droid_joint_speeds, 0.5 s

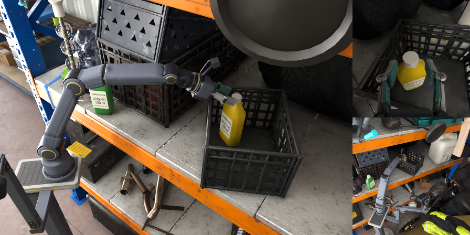R joints 3 24 -3 65 15 29 165, 764 -38 1339, 89 2 -46, 2 -100 0, 55. Camera 483 -791 1911, 10 75 -65, 99 -12 1

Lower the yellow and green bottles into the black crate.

[0.26, -0.68, 0.18, 0.77, 0.41, 0.01, -0.57, 0.28]
